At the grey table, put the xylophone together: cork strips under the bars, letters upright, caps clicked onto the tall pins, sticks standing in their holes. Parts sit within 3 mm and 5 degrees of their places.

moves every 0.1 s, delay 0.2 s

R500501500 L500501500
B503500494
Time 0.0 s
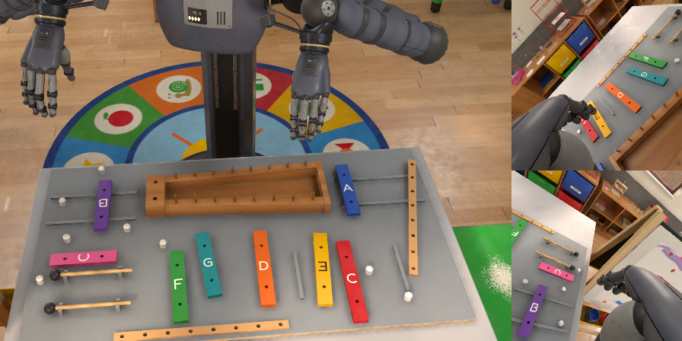C545 R402702506500600500484500401096t515488623i521606624m504606625r487607622l472604602e348693572 L525715505500600500516500599096t515512623i521394624m504394625r488393622l472396602e598702554

B509500479
R499502500 B515499463
L497502498 B518499457
B515500466
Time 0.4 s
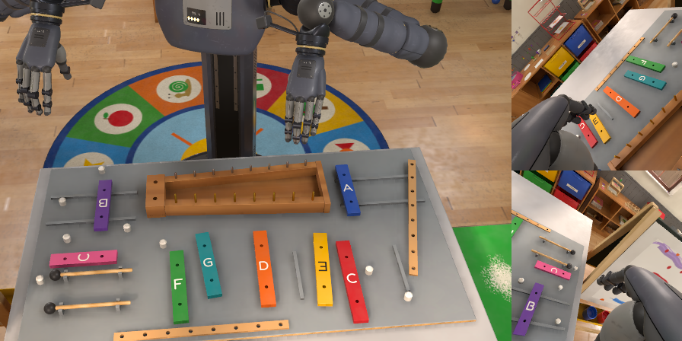C545 R398701507500600500481500402096t515488623i521606624m504606625r487607622l472604602e347693574 L521714501500600500519500598096t515512623i521394624m504394625r488393622l472396602e596702550

B507500485
R503499502 L504500502
hold
hold
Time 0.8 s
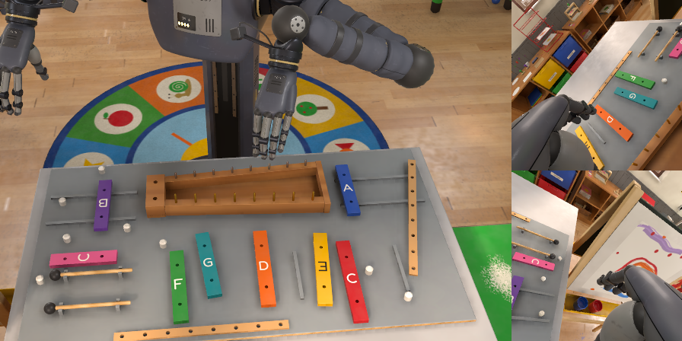C545 R386702508501600500473501404096t515488623i521606624m504606625r487607622l472604602e341693581 L508715492501600501527499596096t515512623i521394624m504394625r488393622l472396602e587702533

L498502499
hold
hold
hold
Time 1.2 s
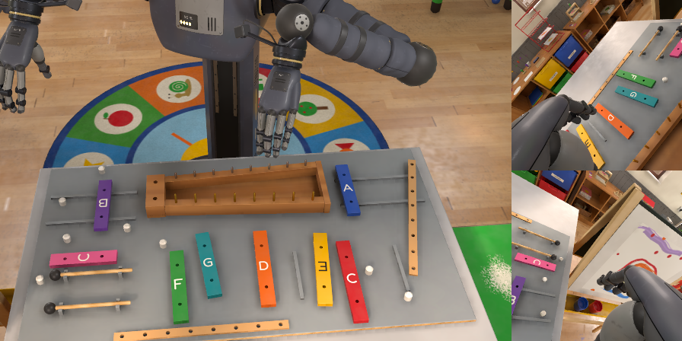C545 R387702508500600500473500404096t515488623i521606624m504606625r487607622l472604602e342693581 L509715493500600500527500596096t515512623i521394624m504394625r488393622l472396602e587702534

hold
hold
hold
hold
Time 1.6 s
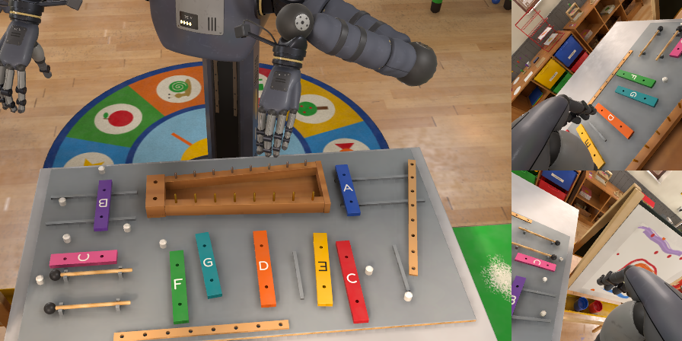C545 R387702508500600500473500404096t515488623i521606624m504606625r487607622l472604602e342693581 L509715493500600500527500596096t515512623i521394624m504394625r488393622l472396602e587702534

Li501500500r500508501l500501501
Li502500500m501500500r500538496l502520507
Lm502500500r502563471l505552499
Li502500500r502555450l507563472
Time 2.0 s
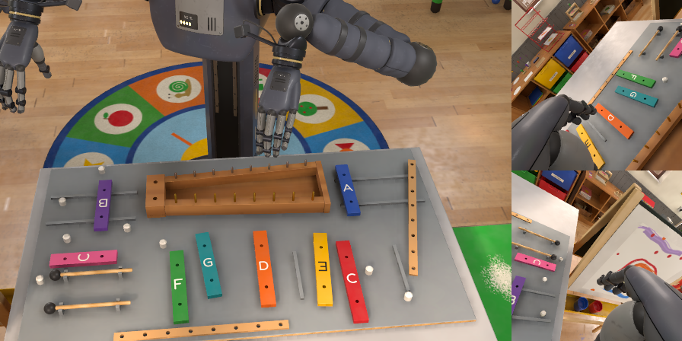C545 R387702508500600500473500404096t515488623i521606624m504606625r487607622l472604602e342693581 L509715493500600500527500596096t515512623i521394624m504394625r488395622l472396602e587702534

Lr502529454l505543453
Lr501506474l502516460
Ll500500480
Ll501500497
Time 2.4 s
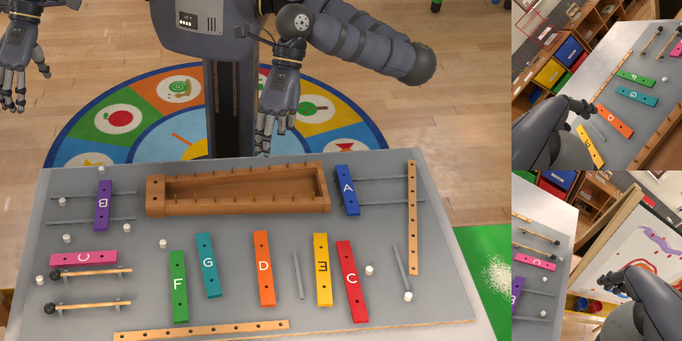C545 R387702508500600500473500404096t515488623i521606624m504606625r487607622l472604602e342693581 L509715493500600500527500596096t515512623i524395624m506394625r489460574l479462571e587702534

L505501500500503500500t500492501i500511501m500508500r500500495l501500497
L515501499500508500500t500488501i500515501m500512500
L531508498501515500500t500488501i500514500m500512500
L545520498501522501500t500487500i500511500m500512500
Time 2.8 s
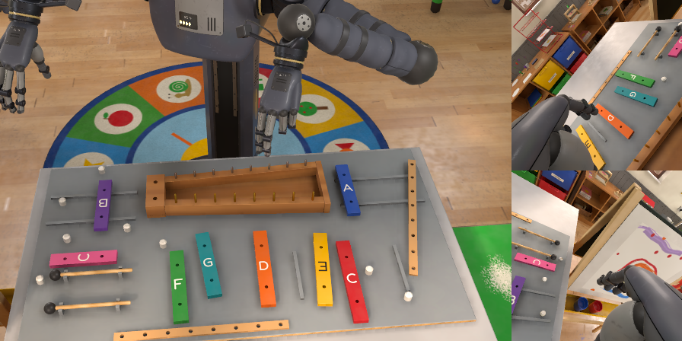C545 R387702508500600500473500404096t515488623i521606624m504606625r487607622l472604602e342693581 L511715493500600500530500595094t515508624i524401626m506398625r490460568l479461561e588702535

L554529497501527501500t500487500i500512500m500512500
L555532496500528501500t500487500i500513500m500512500
L554532495500527501500t500488500i500512500m500512500
L554532495500527501500t500489500i500512500m500512500e504483525
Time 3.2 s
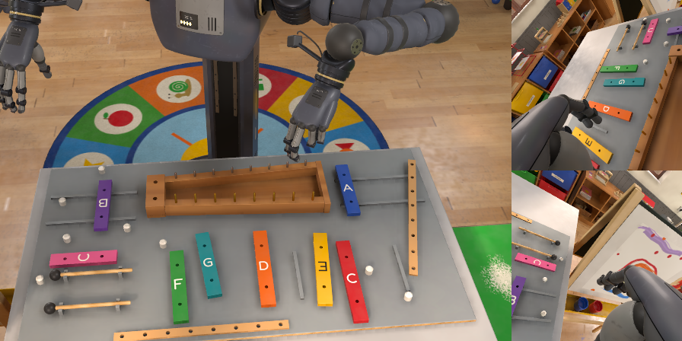C545 R387702508500600500473500404096t515488623i521606624m504606625r487607622l472604602e342693581 L530723492500600502560498580061t515492624i524417625m506413625r490460566l479461559e602691559

L555533495500527500500t500490500i500505500m500512500e502497511
L557534495500529500500t500491500i500505500m500505500e500506497
L558536496500530500500t500498500m500505500e499512488
L558536496501531500500t500497500
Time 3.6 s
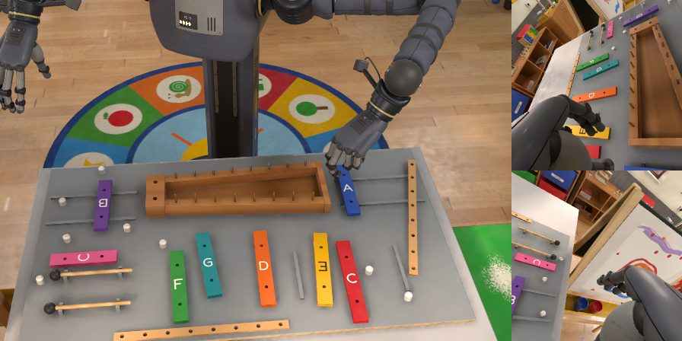C545 R387702508500600500473500404096t515488623i521606624m504606625r487607622l472604602e341693581 L553737490500600503586499552035t515479624i524429625m506428625r490460566l479461559e605682572

L557536495501531499500t500496499i500503499m500504499
L556536496500530499500t501485496i499508498m500508497r500499498l500499498
L551535497500527499500t500496499i500502499m500502499r500499500l500499500
L538531498501520499500t501491498i499504499m500504499r500499498l500499498
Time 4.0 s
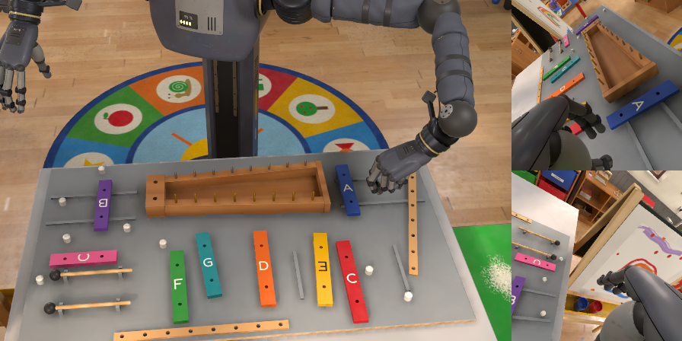C545 R387702508500600500473500404096t515488623i521606624m504606625r487607622l472604602e341693581 L578751489501600503599499510027t515474624i524433625m506432625r490460566l479461559e604689564

L522524498501512499500t499507502i500495501m500496502r500500501l500500501
L509513499500506498500
Lt499508502
hold
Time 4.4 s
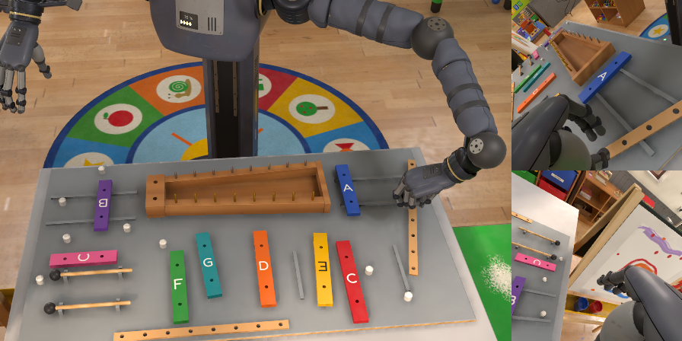C545 R387702508500600500473500404096t515488623i521606624m504606625r487607622l472604602e341693581 L592763488501600504599499485019t515469623i523435624m506434624r490460565l478460558e600698553

hold
L501501500
hold
L500507501
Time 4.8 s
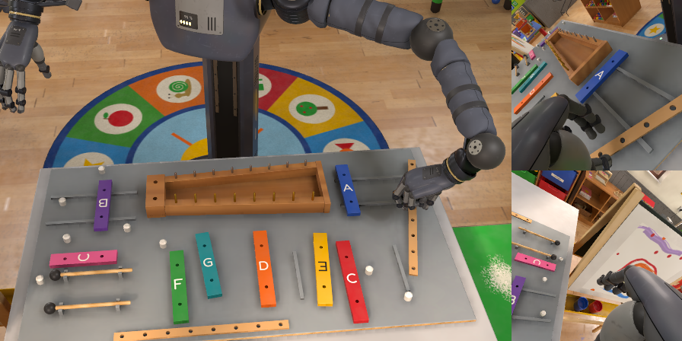C545 R387702508500600500473500404096t515488623i521606624m504606625r487607622l472604602e341693581 L592763488503600503599498484028t515475624i523432625m506432625r490460566l478461559e600699553

L500517501
L500521501500500501500
L500517500
L500510500
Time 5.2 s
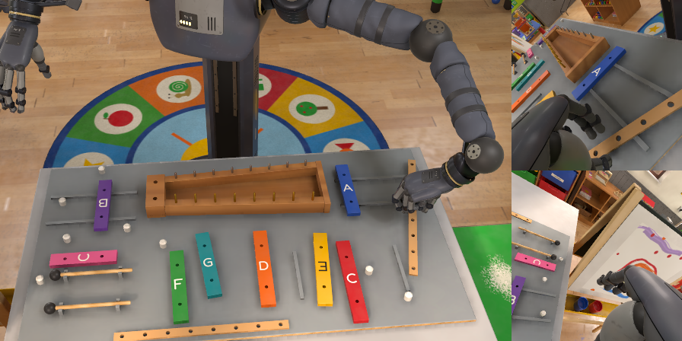C545 R387702508500600500473500404096t515488623i521606624m504606625r487607622l472604602e341693581 L592767488503600503599498484028t515475624i523432625m506432625r490460566l478461559e600700553

L500504501
hold
hold
hold
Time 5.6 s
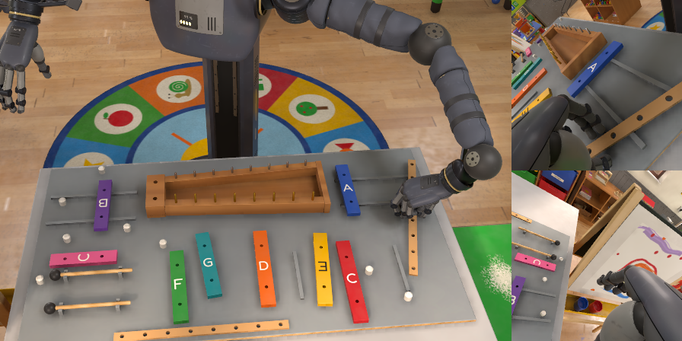C545 R387702508500600500473500404096t515488623i521606624m504606625r487607622l472604602e341693581 L592770488502600503599499484028t515475624i523432625m506432625r490460566l478461559e599701552

hold
Lm501500500
L500502500
hold
Lm500499500
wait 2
Lt500494500i500503501m500504501
Lt500489500i500510501m500511501
Lt500494500i501506500m500505500
Lt501494499i500503499m500504499r500500499
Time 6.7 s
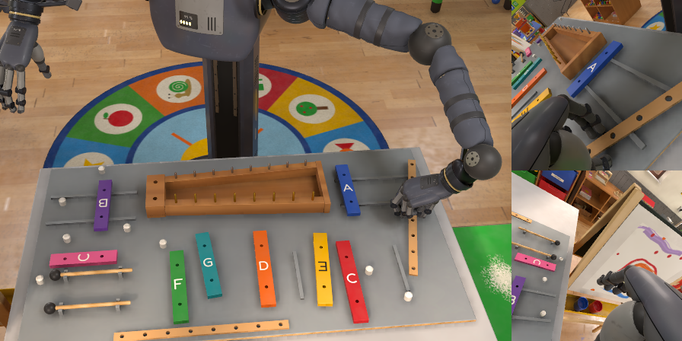C545 R387702508500600500473500404096t515488623i521606624m504606625r487607622l472604602e341693581 L592770489502600503599499484028t515475624i523432625m506432625r490460566l478461559e599701552

Lt501489497i499504498m499504498r500500497l501500498
Lt502485495i499506498m499507497
L500499500i499507498r500500497l501500497
L500489500i499508498m500508497r500500497
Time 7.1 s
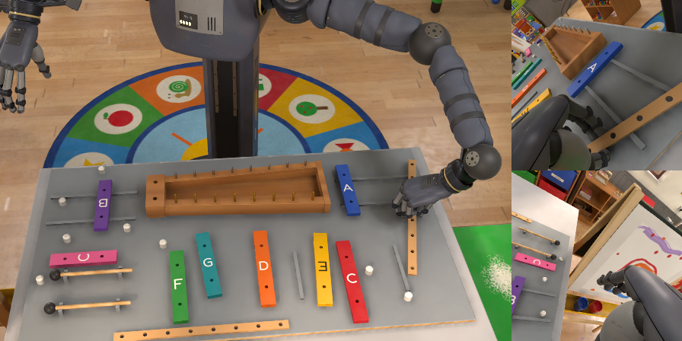C545 R387702508500600500473500404096t515488623i521606624m504606625r487607622l472604602e341693581 L592770489502600503599499484016t515468624i524437625m507437625r490460566l478461559e599701552

L495476501500501500500t501488496l501500498
L481467505500507500500r500500497l500500498
L465465509500513500500l500500498
L451472513500518500500
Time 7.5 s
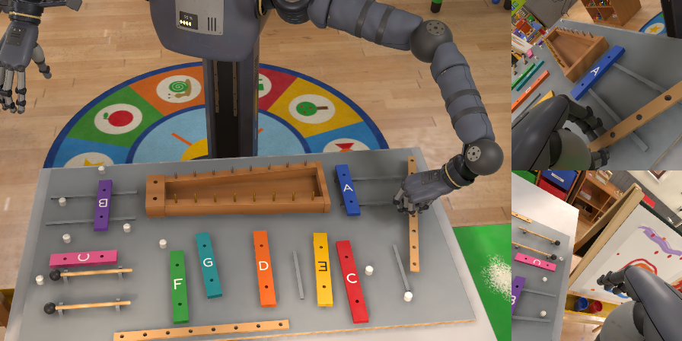C545 R387702508500600500473500404096t515488623i521606624m504606625r487607622l472604602e341693581 L591765489502600503599499484013t515466624i524438625m506438625r490460561l479461556e600699553

L444483515500521500500m499506498r500499497l500499498
L440491516500522501500
L439494516500522502500
L440495517500522502500r500499499l500499498
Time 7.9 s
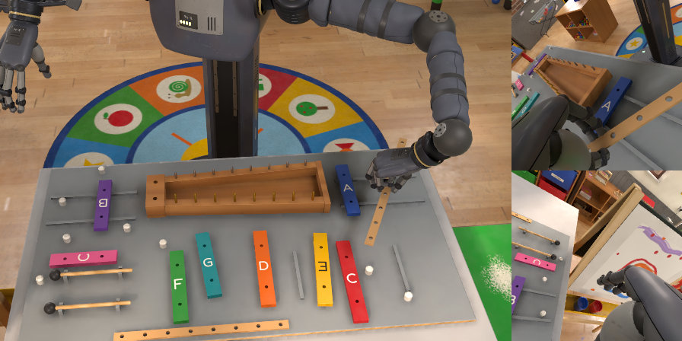C545 R387702508500600500473500404096t515488623i521606624m504606625r487607622l472604602e341693581 L573753493503600502592498460013t515466624i524438625m506438625r490460559l479460554e601696555

L440495517500523501500
L439495516500523501500e484514473
L439495516500522501500r499499499
L440495516500522501500
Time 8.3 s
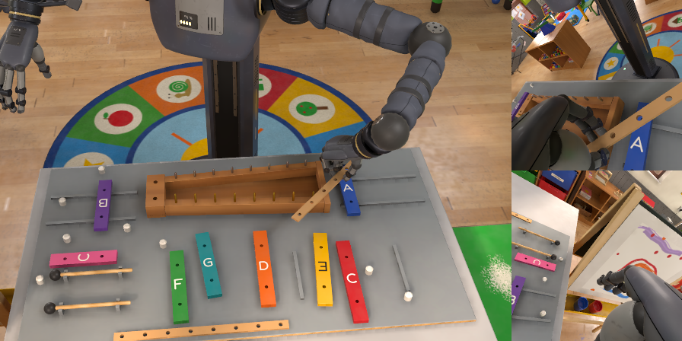C545 R387702508500600500473500404096t515488623i521606624m504606625r487607622l472604602e341693581 L550751499502600501577499436013t515466624i524438625m506438625r490459557l478459552e598701549

L440495516500522501500
L440496516501522501500
L440500516501522501500
L444510515500521501500e454514466
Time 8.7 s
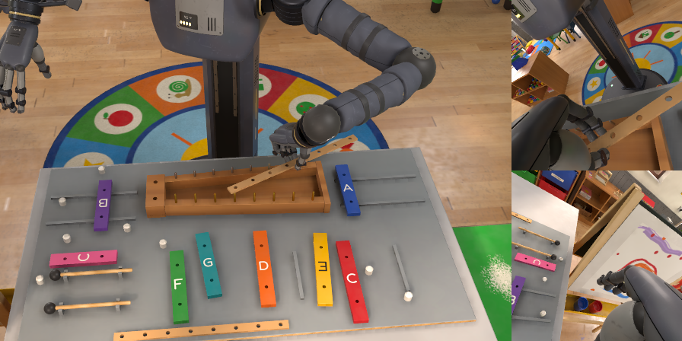C545 R387702508500600500473500404096t515488623i521606624m504606625r487607622l472604602e342693581 L524748506502600500551499414013t515466624i524438625m506438625r490458556l478459551e587708534

L452518513500518501500e458514474
L471522508500511501500
L487522504500505501500
L497514501
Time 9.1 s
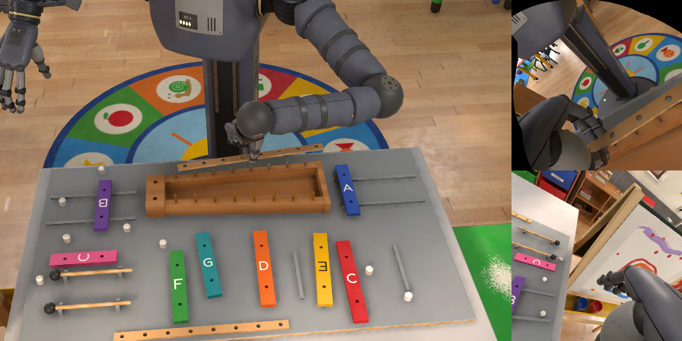C545 R387702508500600500473500404096t515488623i521606624m504606625r487607622l472604602e342693581 L497751513501600500519500402013t515466624i524438625m506438625r490458556l478459551e568715520

hold
hold
hold
L500502500
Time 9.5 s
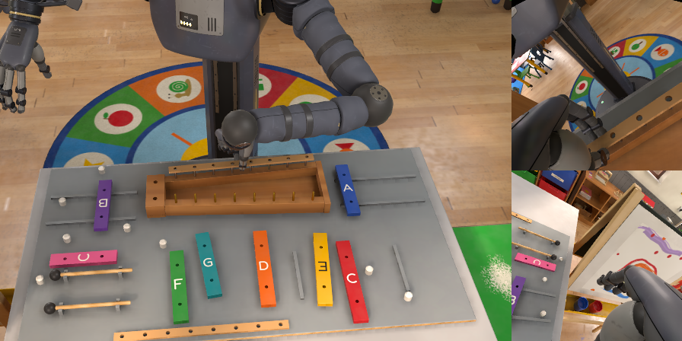C545 R387702508500600500473500404096t515488623i521606624m504606625r487607622l472604602e342693581 L494757513500600500515500401013t515466624i524438625m506438625r490458556l478459551e564718519

L500504499501499500500
L500508499
L500510500
L500510501
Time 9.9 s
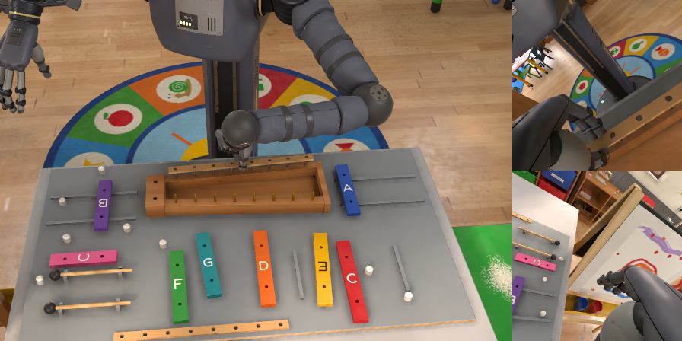C545 R387702508500600500473500404096t515488623i521606624m504606625r487607622l472604602e342693581 L494757513500600500515500401013t515466624i524438625m506438625r489458556l478459551e564719519

L500509501t500487496r500499499
L500508500
L500507500
hold
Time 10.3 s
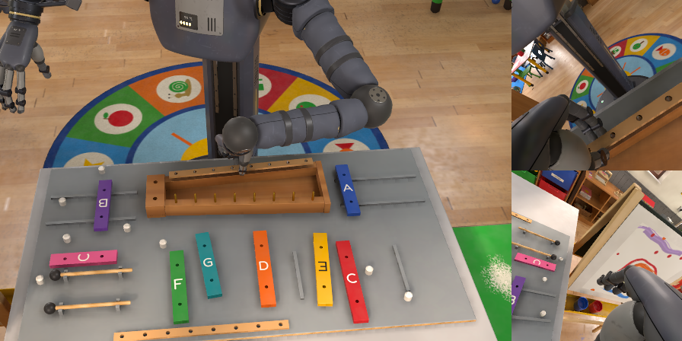C545 R387702508500600500473500404096t515488623i521606624m504606625r487607622l472604602e342693581 L494760513500600501516501401013t515466624i524438625m506438625r490458556l478459551e564720519

L500502500
hold
hold
Lt500493498i499504499m500503499
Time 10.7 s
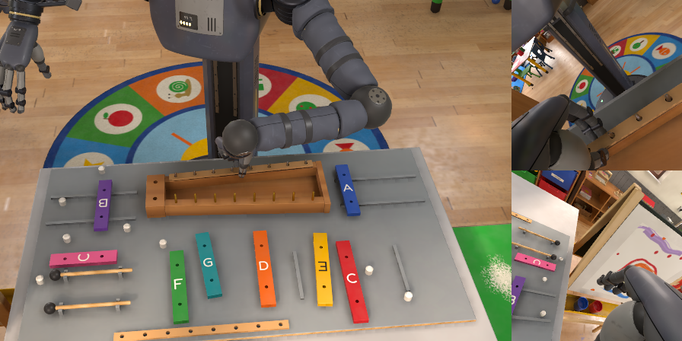C545 R387702508500600500473500404096t515488623i521606624m504606625r487607622l472604602e342693581 L494762513500600501516501401013t514466624i524438625m506438625r490457556l478459551e564721520

Lt500499500i500501500m500501500
Lt500502500i500498500m500498500
Lt500503500i500497500m500497500
Lt500503500i500496500m500496500
Lt500505500i500495500m500495500r500501502l500501501
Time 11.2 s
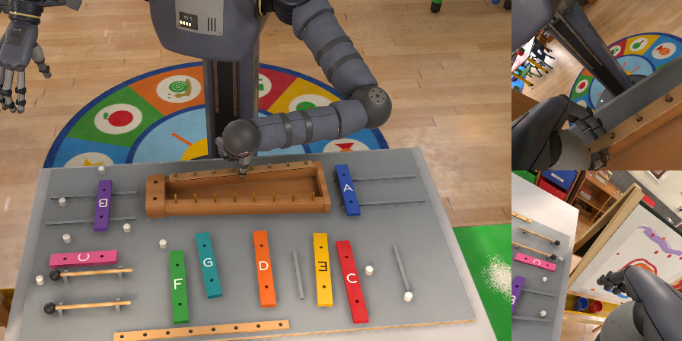C545 R387702508500600500473500404096t515488623i521606624m504606625r487607622l472604602e342693581 L494762513500600501516501401016t514468624i524437626m506437626r490457556l478459551e564721520

Lt501505500i500497500m500497500r501503503l501502505
Lr500502506l500501504
Lr500501504
Lr500500503l501501505
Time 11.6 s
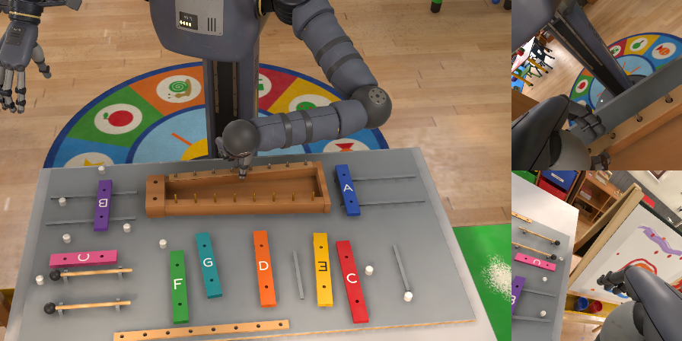C545 R387702508500600500473500404096t515488623i521606624m504606625r487607622l472604602e342693581 L494762513500600501516501401025t514472624i523432626m506432626r490458557l478460552e564721520

L500493500r500500502l501501504
L500479500r500500502l501501504
L500470500r500500502e500483494
L500470500r500500502e501477493
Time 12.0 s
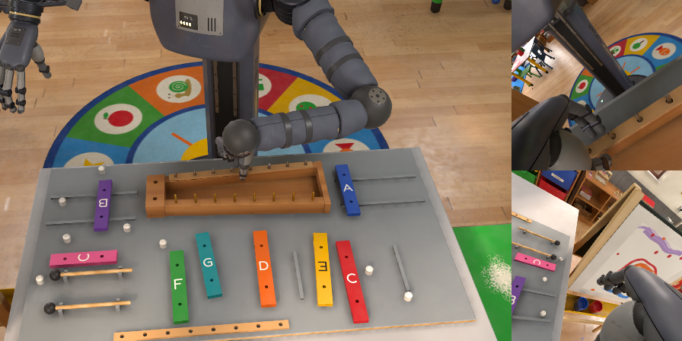C545 R387702508500600500473500404096t515488623i521606624m504606625r487607622l472604602e342693581 L494761513500600501516501401027t515474624i523432626m506432626r490460562l479461558e564721519

L500478500r500500502e501480494
L500490500r500500502
hold
hold
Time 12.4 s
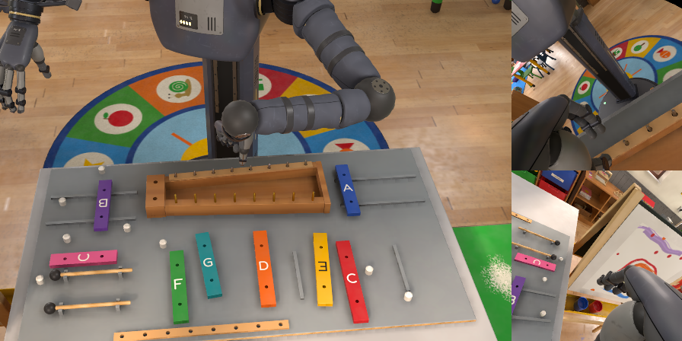C545 R387702508500600500473500404096t515488623i521606624m504606625r487607622l472604602e341693581 L494749513500600500516500401027t515474624i523432626m506432626r490460565l479461559e565713517

hold
Lt500502500i500498500m500501499
Lt500509502i499489502m500508494
Lt500522502i496475502m499519478
Lt501531500i495470499m500524460
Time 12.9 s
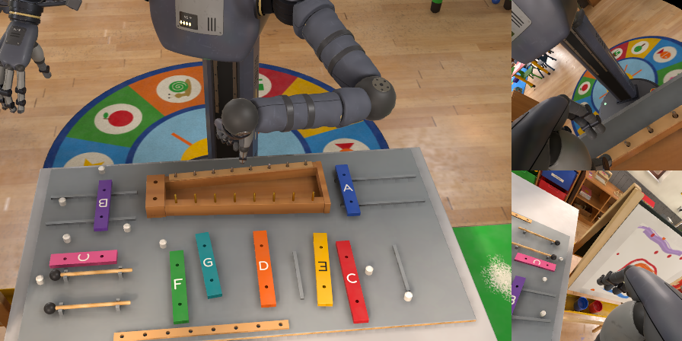C545 R387702508500600500473500404096t515488623i521606624m504606625r487607622l472604602e342693581 L494749513500600501516501401027t515474624i523432626m506432625r490460566l479461560e565713517

Lt501529497i495474496m501516458
Li495485496m501506475
Lt500509498m500501490
Lm500500495
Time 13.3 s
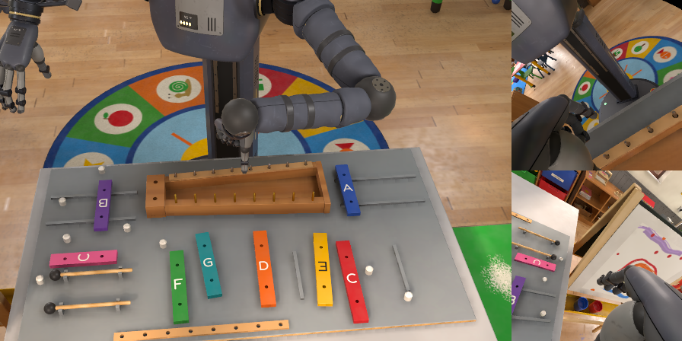C545 R387702508500600500473500404096t515488623i521606624m504606625r487607622l472604602e342693581 L494749513500600501516501401064t515507624i518398625m506457582r490460566l479461560e565713517

hold
hold
L498496491500492500500t500492501i500508501
L497493481500483500500t500484501i500512501
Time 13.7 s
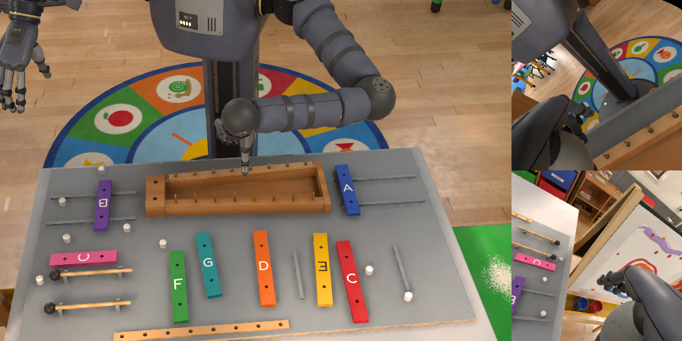C545 R387702508500600500473500404096t515488623i521606624m504606625r487607622l472604602e342693581 L494749513500600501516501401071t515512623i515395624m506457575r490460566l479461560e565713517

L495497468500472500500t500485500i500512501
L493505458500464500500t500488495
L492509453500459500500t500489488i500508490
L492511451499457500500t501489484i500510486e506497503
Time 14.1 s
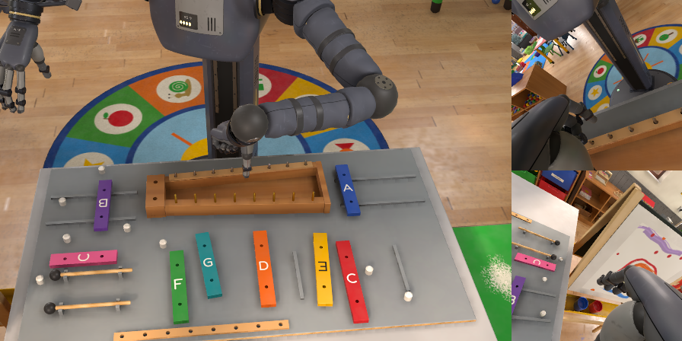C545 R387702508500600500473500404096t515488623i521606624m504606625r487607622l472604602e342693581 L492747506500600501538501407051t515499624i515408626m506457574r490460566l479461560e566712517

L492511451499456500500t501491487i501511483
L492511451499457500500t501488492i501509489
L492511451499457500500t501490497i501510495
L491511451499457500500t500498499i499499501
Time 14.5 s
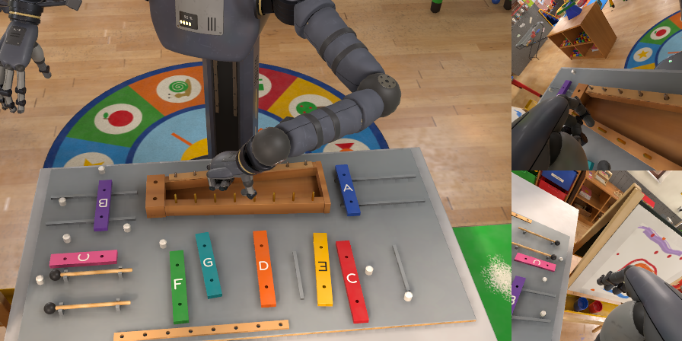C545 R387702508500600500473500404096t515488623i521606624m504606625r487607622l472604602e341693581 L489751483500600501588500453030t517484608i516421610m506457574r490460566l479461560e567712518

L491511451499456500500t500497499i500501499m500500499r500500499l500500499
L491511451498456500500t500501500i501504500m500499500r500500501l500499500e494498496
L491511451498457500500t500499500e490495493
L491511451499457500500t500498500m500500501r500500501l500500501
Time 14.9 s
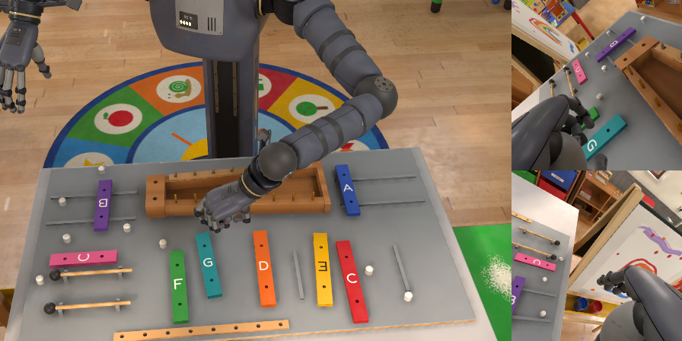C545 R387702508500600500473500404096t515488623i521606624m504606625r487607622l472604602e341693581 L486755462500600501599500515021t517477606i516425608m506457574r490460565l479461559e566713518

L491511451499457500500i500502499m500500499r500500499l501500500
L491510451498456500500t500498500i500501500m500501500r500500499
L490511451498456500500t500500499i500503499l500500499
L490511452499457500500t500497499i500505498m500500498r500500498l500500498
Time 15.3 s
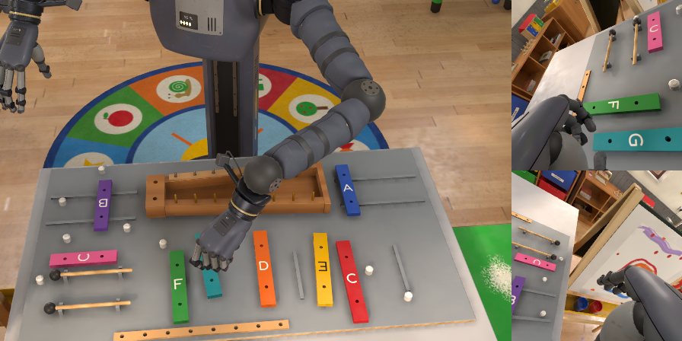C545 R387702508500600500473500404096t515488623i521606624m504606625r487607622l472604602e342693581 L483759441500600501571499570016t517475606i517431608m506456574r490460566l479461560e559712514

L491511454499459499500t500500501i500499500m500499500r500500501l500500501
L491511456499462499500t500500501r500500501l500500501
L492513465498469499500m500500502
L494514476498478499500
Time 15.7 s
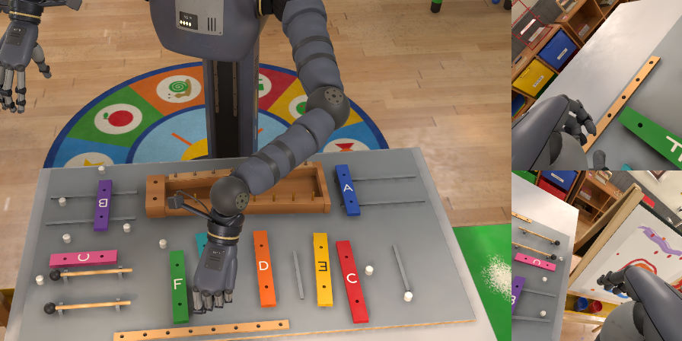C545 R387702508500600500473500404096t515488623i521606624m504606625r487607622l472604602e342693581 L479764421499600501518499598014t517474606i517433607m506456573r490460565l479461559e539712507

L498511488499488499500
hold
hold
L500501500
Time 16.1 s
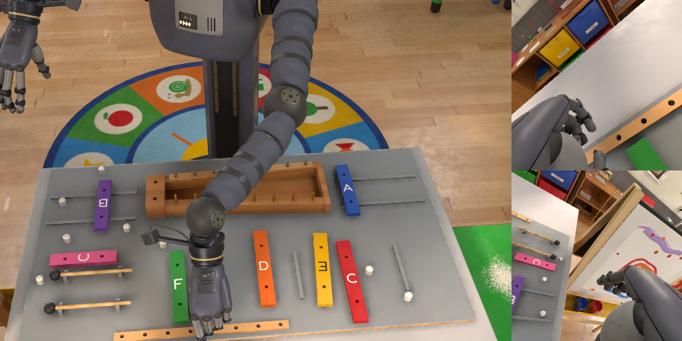C545 R387702508500600500473500404096t515488623i521606624m504606625r487607622l472604602e342693581 L478768412500600500491500600016t517475607i517431608m506456575r490460566l479461560e517711506

L499502500
L499510500
L500519500
L500520500
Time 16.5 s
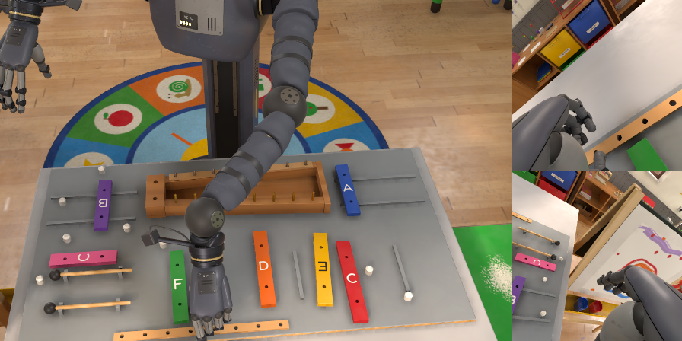C545 R387702508500600500473500404096t515488623i521606624m504606625r487607622l472604602e342693581 L478768412500600500491500600016t517475607i517431608m506456575r490460566l479461560e517711506

L500515500
L500509500
hold
hold
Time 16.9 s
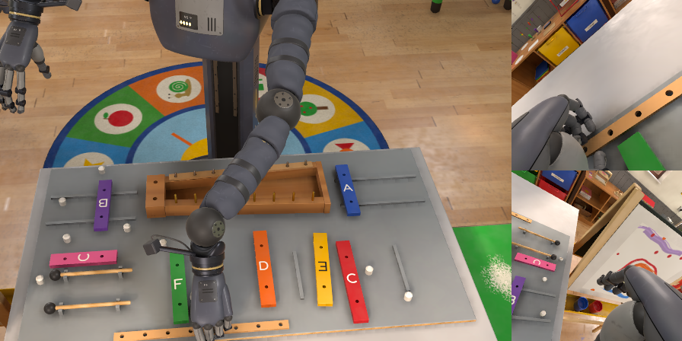C545 R387702508500600500473500404096t515488623i521606624m504606625r487607622l472604602e342693581 L478775412500600500491500600016t517475607i517431608m506456575r490460566l479461560e514714507

hold
Lt501495500i500505501
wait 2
Li501505500
Li501505500
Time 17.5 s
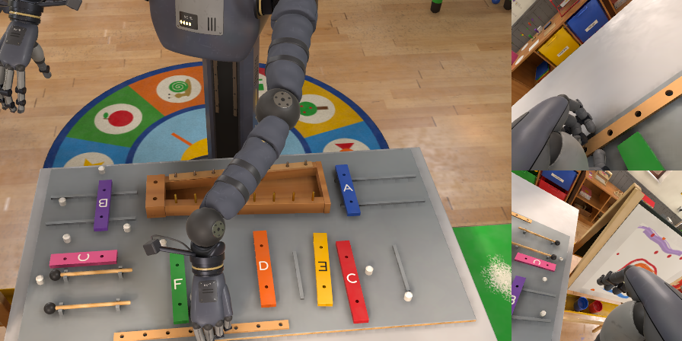C545 R387702508500600500473500404096t515488623i521606624m504606625r487607622l472604602e342693581 L478775412500600499491501600011t517471606i517433608m506457575r490460566l479461560e513714507

Lt500499500i501505500
Lt500498500i500505500
Lt500497500i500505500
Lt500500499i500501500
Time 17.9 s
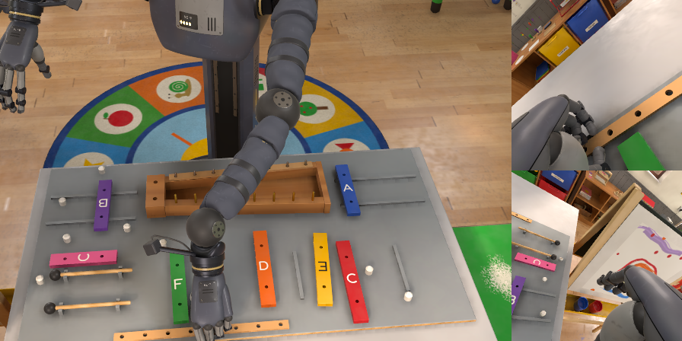C545 R387702508500600500473500404096t515488623i521606624m504606625r487607622l472604602e342693581 L478775412500600499491501600007t518469606i518437608m506457575r490460566l479461560e513714507

Lt500499499i500502499m500500499r500500499l500500499
L500502500t500498498i500503498m500500497r500500497l500500497
L500498500t501496499i501504499
L500494500i501504499m500500497r500500497
L500491500i501505498m500500497r500500497l501499498
L500489503t500495498i501506498m500500497r500500497l501499498
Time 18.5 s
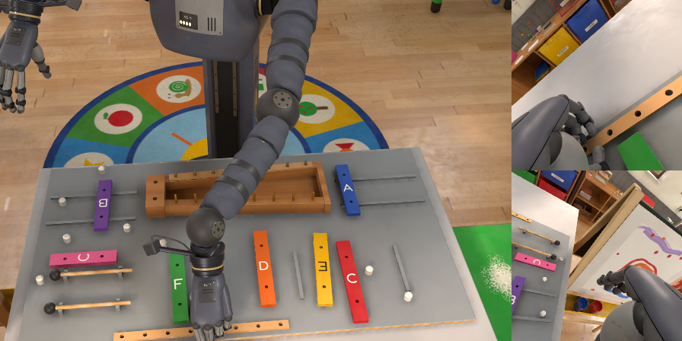C545 R387702508500600500473500404096t515488623i521606624m504606625r487607622l472604602e342693581 L478775412500600500491500600005t518468606i518439608m506457572r490460564l478461557e514714507

L503484510t500494497i501506497m500500497r500500497l501499498e529493496
L506482520t500493497i501507497m500500497r500500497l500500498e543493496
L509485532
L511489540500501501500t500492496i501508496m500500497r500499498l500500498
